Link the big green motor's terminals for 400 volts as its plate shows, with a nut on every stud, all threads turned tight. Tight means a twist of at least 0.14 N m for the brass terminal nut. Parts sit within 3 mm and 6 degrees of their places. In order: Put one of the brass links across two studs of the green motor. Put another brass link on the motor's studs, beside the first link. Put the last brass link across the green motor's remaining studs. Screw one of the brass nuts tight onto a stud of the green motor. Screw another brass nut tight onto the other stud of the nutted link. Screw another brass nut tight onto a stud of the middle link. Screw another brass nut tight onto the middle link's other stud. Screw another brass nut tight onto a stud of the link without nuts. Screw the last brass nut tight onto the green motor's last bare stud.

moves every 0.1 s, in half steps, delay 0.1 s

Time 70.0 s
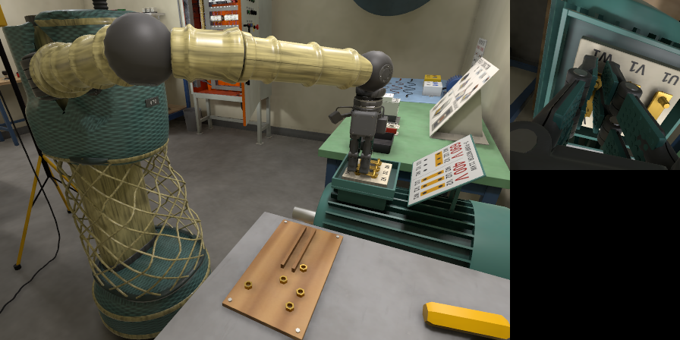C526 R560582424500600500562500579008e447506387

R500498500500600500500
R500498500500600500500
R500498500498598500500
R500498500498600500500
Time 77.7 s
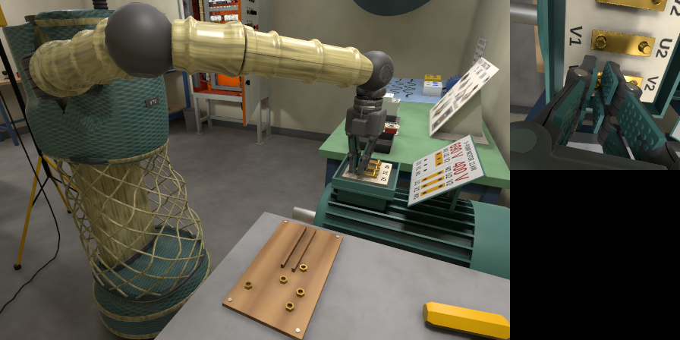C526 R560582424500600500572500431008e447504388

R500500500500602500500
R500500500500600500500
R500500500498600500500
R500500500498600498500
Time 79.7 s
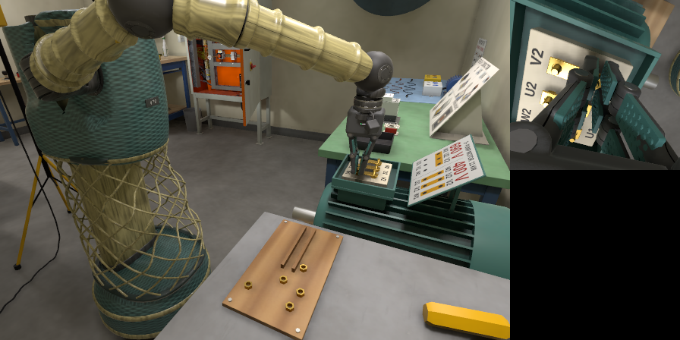C526 R560582425500600500409500542006e448489396

R500498500500482500500
hold
hold
hold
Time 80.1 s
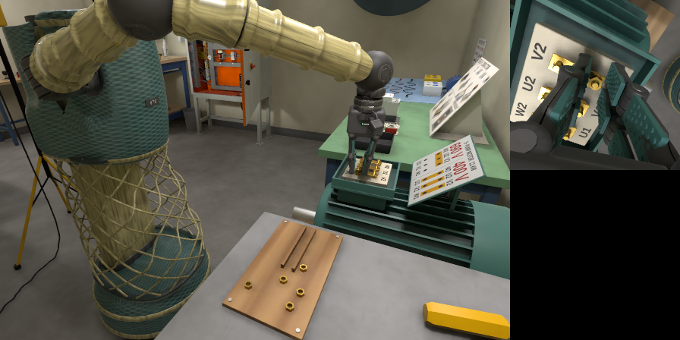C526 R560582424500600500406500533018e448489395

hold
R496476496500496500500
R488456488500488500516
R465460463500476500500
R441478439500466500500
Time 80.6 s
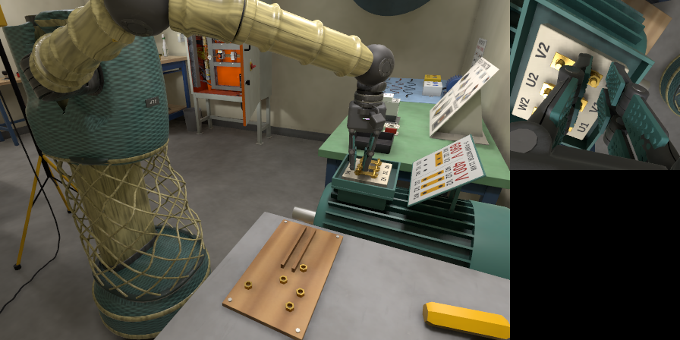C526 R558576422500600500404500526023e444486391

R431490423500460500500
R429498421500456502500
R429502423500452502500
R429506423500450502500
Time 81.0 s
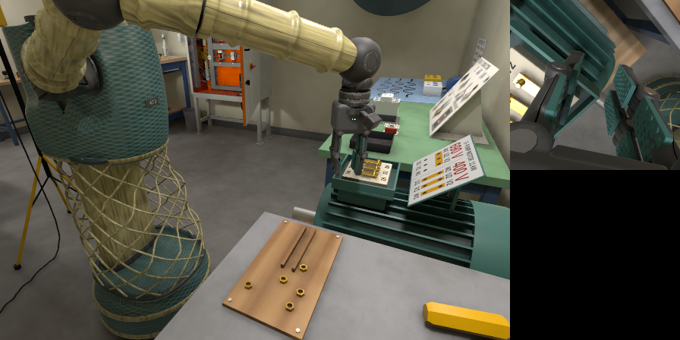C526 R543574406500600500400500495035e427485376

R429510425500448502500
R429516425500448502500
R431518425500446502500
R431518427500446502500
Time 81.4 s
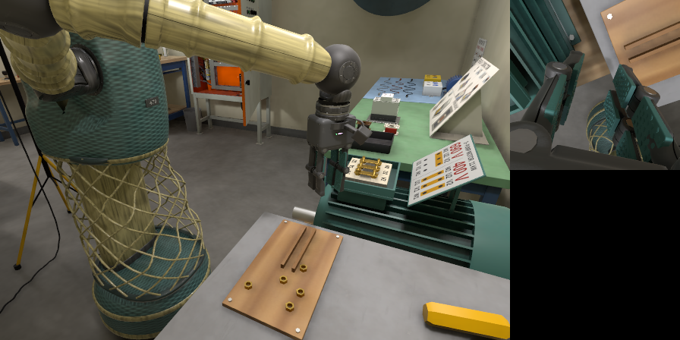C526 R527577389500600500410500456034e411488364

R431518425500446500500
R429520425500446500500
R429520427500446502500e427530461
R431518425500448502500
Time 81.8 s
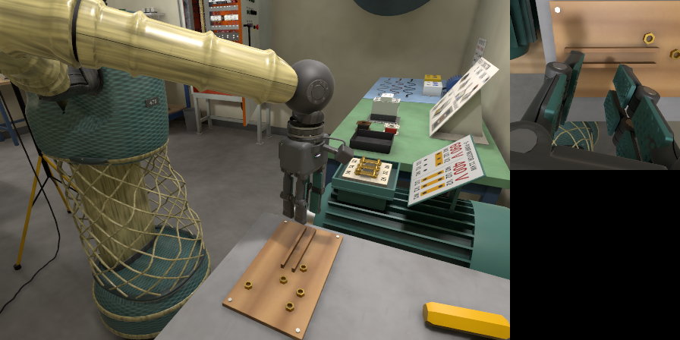C526 R511581372501600500436500423035e394494354

R431518425500450502500
R433518427500450502500
R439518435500452500500
R449520445500456500500
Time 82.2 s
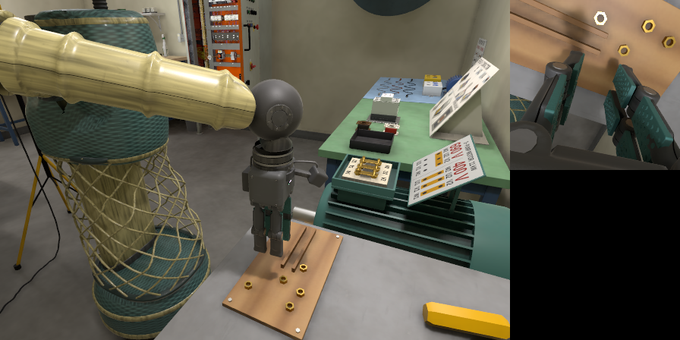C526 R498585357500600500466500406035e382498350

R465522461500458502500
R480522480500464502500
R490516492498480500500
R496506496
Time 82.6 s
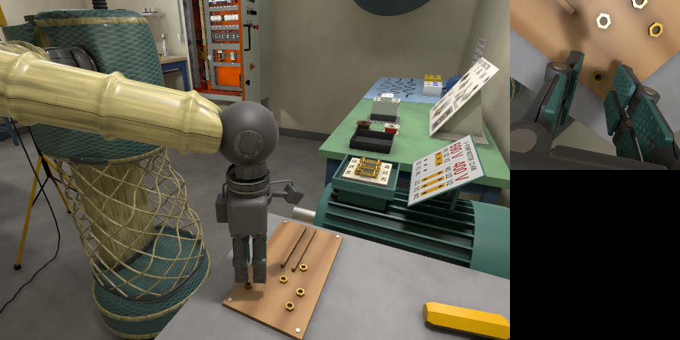C526 R489591347500600500499500400035e373502347

R498500500
R500500502500500500500
hold
hold
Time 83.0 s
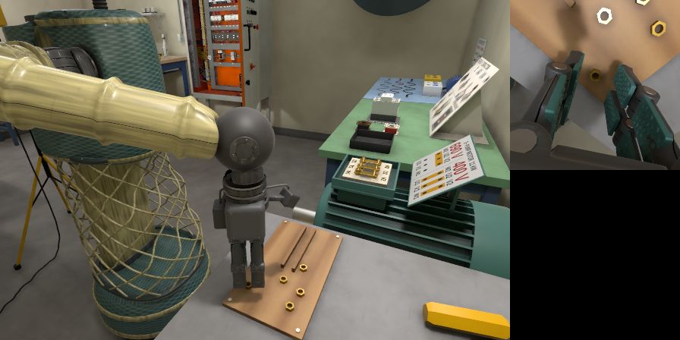C526 R489591347500600500500500400035e373502347

R498508500500498500484
R496520500500496500500
R496526500
R498524500
